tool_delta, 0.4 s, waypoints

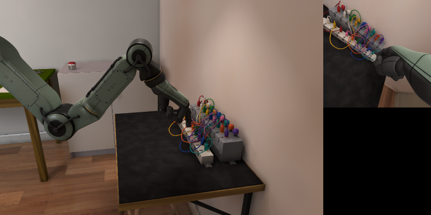R 24 363 734, -14 99 -2, 97 14 19, 0, tips 41 94 113, 37 132 145, 7 48 77, -13 45 71. Base. Camera 529, 0 38 93, 100 0 0

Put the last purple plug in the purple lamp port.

R608568533500500500500t501500500i500500500m500500500r500500500
